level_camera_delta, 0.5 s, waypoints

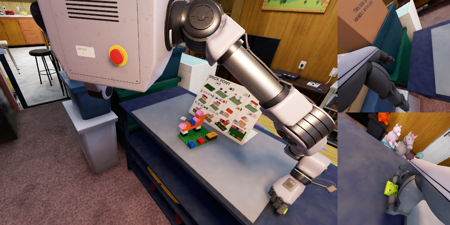R 473 642 348, 0 100 0, -87 0 -50, 16, tips 16 24 108, 23 65 109, 5 44 72, -11 40 64, -27 38 58. L -279 290 1018, 0 100 0, -27 0 -96, 96, tips 15 12 123, 26 -105 124, 5 -106 125, -16 -106 122, -40 -102 103. Base. Camera 642, 3 53 84, 100 -5 0

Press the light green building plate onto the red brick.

R499496501500500500497t500502500i500498500m500500499r500500499l500500499 L500500500 B500500500
